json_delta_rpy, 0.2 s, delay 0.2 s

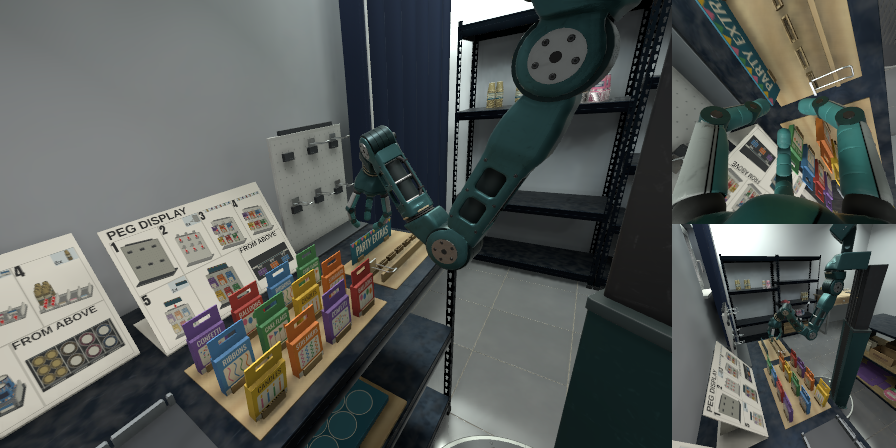R 472 123 149, 19 11 -98, -86 50 -11, 40, tips 0 -28 152, 25 14 152, -25 14 153. Base. Camera -236 462 462, 88 -31 -37, -37 -92 -11

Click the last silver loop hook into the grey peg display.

{"arm": {"position": {"x": -14.2, "y": 0.2, "z": -24.6}, "rotation": {"roll": -0.6, "pitch": 1.2, "yaw": 0.0}}}
